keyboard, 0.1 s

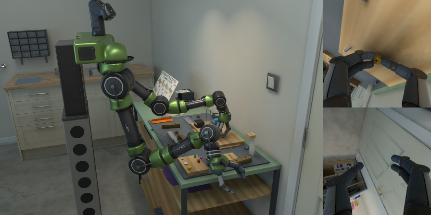R 291 699 988, 66 74 -14, 61 -41 67, 63, tips 0 -41 145, 12 40 146, -12 40 146. L 341 736 1510, -11 94 -31, 70 29 65, 11, tips 0 16 129, 12 -12 131, -12 -13 131. Base. Camera 778, -1 34 94, 100 3 0

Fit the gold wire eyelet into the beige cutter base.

L> f2 x11
